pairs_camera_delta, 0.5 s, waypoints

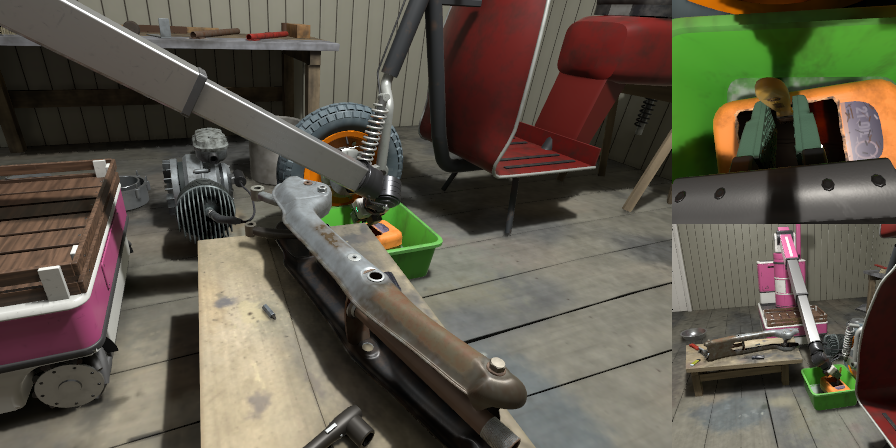R 70 -20 1192, -35 35 87, 87 -21 44, 18. Camera 666, 4 -88 -47

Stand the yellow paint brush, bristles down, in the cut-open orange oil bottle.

position x=+2 y=-1 z=-3 rotation rx=+0.1 ry=+0.1 rz=+0.0 grip=+28
